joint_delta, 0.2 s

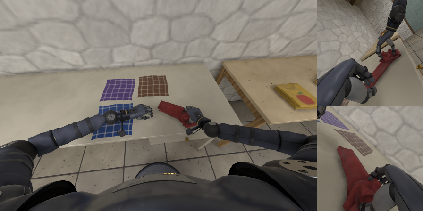R joints 28 65 -76 121 -20 -46 89, 447 -224 836, 32 6 -94, 92 19 33, 56, tips 15 11 125, 21 82 125, 4 82 125, -13 82 122, -28 85 110. L joints 40 47 -76 105 108 -13 -60, 446 23 878, 17 -50 -85, -29 80 -53, 8, tips 15 -35 124, 21 -58 125, 4 -58 125, -12 -59 122, -28 -61 109. Torso joints 753. Base. Head -5 55. Camera 122 -6 1454, 57 -5 -82, -9 -100 0

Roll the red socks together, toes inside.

R477511513514444498535508t501495500i500504501m500504501r500504500l500503500 L500500499501499501501500t500500500m500500500l500500500 B500500500
